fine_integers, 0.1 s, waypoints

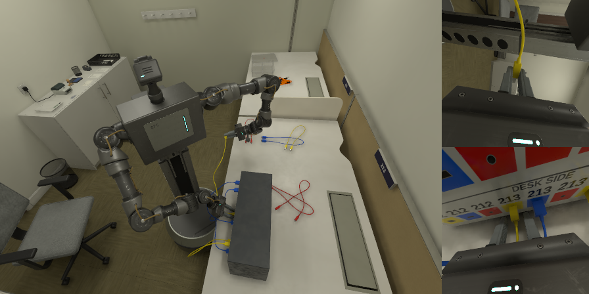R 440 118 42, 49 53 -69, 74 -68 0, 34. L 11 365 181, -43 -88 -21, -20 -13 97, 13. Base. Camera 924 -139 1127, -63 31 -71, 52 85 -9
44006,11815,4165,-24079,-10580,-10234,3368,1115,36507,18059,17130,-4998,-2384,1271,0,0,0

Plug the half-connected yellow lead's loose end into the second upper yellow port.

44034,11853,4070,-24089,-10554,-10184,3369,1037,36542,18119,17196,-4888,-2429,0,13,0,10
